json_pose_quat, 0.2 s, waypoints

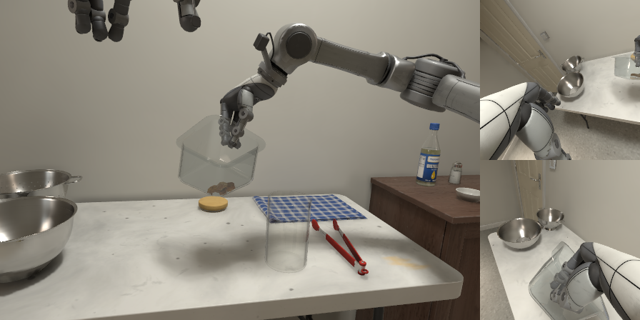R 659 -214 301, -6 42 -90, 97 -19 -15, 0, tips 16 38 134, 24 53 135, 6 51 135, -11 51 131. L 528 107 469, 0 0 -100, -100 0 0, 104, tips 9 10 133, 25 -112 135, 6 -113 135, -11 -113 131. Camera 265 336 414, 54 -81 -22, -83 -56 3
{"right": {"position": [0.659, -0.214, 0.301], "rotation": [0.187, -0.763, -0.608, -0.113], "gripper": 0.000, "thumb": [0.016, 0.038, 0.134], "index": [0.024, 0.053, 0.135], "middle": [0.006, 0.051, 0.135], "ring": [-0.011, 0.051, 0.131]}, "left": {"position": [0.528, 0.107, 0.469], "rotation": [0.001, 0.707, -0.707, -0.001], "gripper": 0.104, "thumb": [0.009, 0.010, 0.133], "index": [0.025, -0.112, 0.135], "middle": [0.006, -0.113, 0.135], "ring": [-0.011, -0.113, 0.131]}}

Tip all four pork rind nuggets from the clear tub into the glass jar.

{"right": {"position": [0.629, -0.227, 0.320], "rotation": [0.267, -0.744, -0.600, -0.123], "thumb": [0.017, 0.057, 0.128], "index": [0.022, 0.041, 0.130], "middle": [0.006, 0.047, 0.132], "ring": [-0.011, 0.051, 0.130]}, "left": {"rotation": [0.000, 0.707, -0.707, -0.001]}}
